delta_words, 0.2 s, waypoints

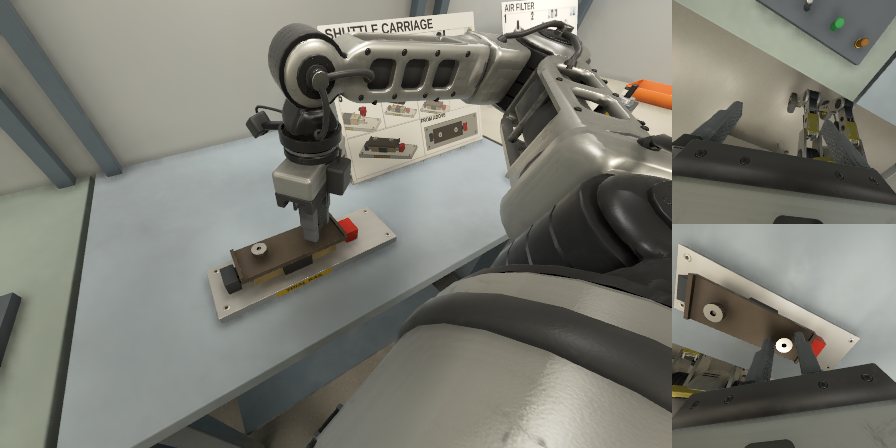R -29 277 278, 0 100 0, 35 0 94, 31. L -398 190 -145, -1 100 0, 72 1 70, 110. Base. Head -44 45. Camera 345, 0 71 71, 100 0 0

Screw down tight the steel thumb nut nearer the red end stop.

R right 0 ccw 21 L right 0 B500500500 E501500
